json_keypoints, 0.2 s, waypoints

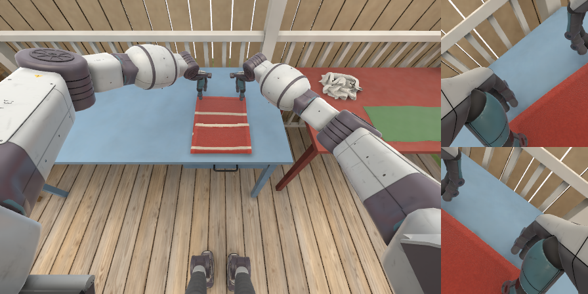R 902 -114 858, -6 1 -100, 99 10 -6, 55, tips 21 20 153, 30 95 155, 6 96 155. L 909 107 859, -5 1 -100, -99 16 5, 55, tips 21 -20 153, 30 -96 154, 6 -96 154. Base. Head 0 58. Camera 133 0 1504, 53 0 -85, 0 -100 0
{"right": {"points": [908.9, -115.0, 977.5, 864.6, -117.7, 859.9, 939.0, -110.3, 855.5], "thumb": [21.4, 20.2, 152.8], "index": [29.6, 95.4, 154.6], "middle": [6.1, 95.6, 154.6]}, "left": {"points": [914.9, 106.5, 978.7, 872.1, 113.4, 860.7, 946.1, 101.3, 857.0], "thumb": [21.4, -20.4, 153.2], "index": [29.8, -95.8, 154.5], "middle": [6.0, -96.0, 154.1]}, "base": [0.0, 0.0, 0.000], "head": [0.001, 1.012]}

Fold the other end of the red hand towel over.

{"right": {"points": [908.9, -115.8, 975.6, 864.6, -118.7, 857.9, 939.1, -111.3, 853.6], "thumb": [21.5, 20.3, 152.9], "index": [29.6, 95.5, 154.6], "middle": [6.0, 95.3, 154.6]}, "left": {"points": [914.1, 106.5, 976.3, 871.2, 113.4, 858.3, 945.4, 101.3, 854.6], "thumb": [21.5, -20.2, 153.2], "index": [29.8, -96.0, 154.5], "middle": [6.0, -96.1, 154.1]}, "head": [0.002, 1.012]}
